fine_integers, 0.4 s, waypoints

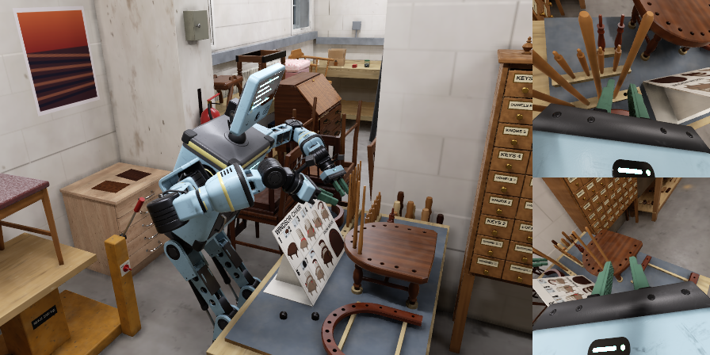R 578 -280 1205, 67 55 -50, 63 -77 -1, 30. L 478 297 959, 69 -33 -65, -44 -90 0, 24. Base. Camera 890 -1379 1755, -40 83 -39, 91 42 -2
57827,-28029,120532,-23199,-8213,-13330,2955,47773,29692,95861,26233,-6019,12135,2425,0,0,0

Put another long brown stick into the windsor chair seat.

57834,-28027,120519,-23200,-8214,-13328,2955,50661,28261,93644,26144,-5913,12079,2425,-12,-15,1
